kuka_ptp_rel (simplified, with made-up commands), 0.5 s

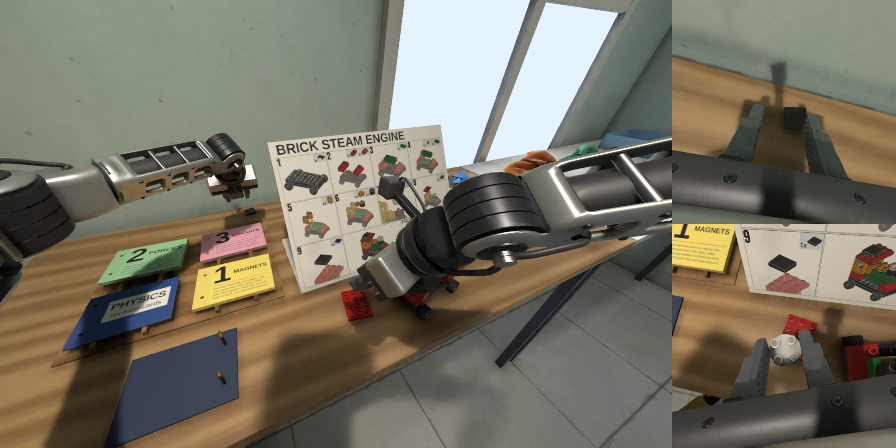R joints 120 34 -113 130 -103 45 53, 383 -8 855, 36 45 -82, 78 -63 0, 31. L joints 91 39 -94 64 -123 68 66, 676 359 827, 54 34 -77, 53 -85 0, 41. Torso joints 241. Base. Camera 128 10 1132, 82 9 -57, 11 -99 0

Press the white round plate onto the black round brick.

R: PTP_REL {A1 3.50, A2 14.07, A3 -3.23, A4 -3.23, A5 10.03, A6 1.52, A7 -17.03}
R: GRIP(19.6)
